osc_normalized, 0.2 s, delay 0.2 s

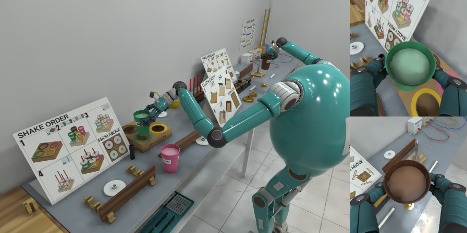R 595 -603 234, 61 -44 -66, -58 -81 1, 71, tips 0 -47 146, 12 42 147, -12 41 147. L 491 659 157, 36 70 -61, 89 -45 1, 70, tips 0 47 145, 12 -41 146, -12 -39 146. Base. Camera -397 1184 722, 68 -56 -48, -64 -77 0

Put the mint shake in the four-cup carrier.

[0.000, 0.000, 0.000, 0.000, 0.000, 0.000, 0.10, 0.000, 0.000, 0.000, 0.000, 0.000, 0.000, 0.000, 0.000, 0.000, -0.001, 0.000, -0.126, 0.000, 0.000, 0.000, 0.13, 0.000, 0.000, 0.000, 0.000, 0.000, 0.000, 0.000, 0.000, 0.000, 0.000, 0.000, 0.000]
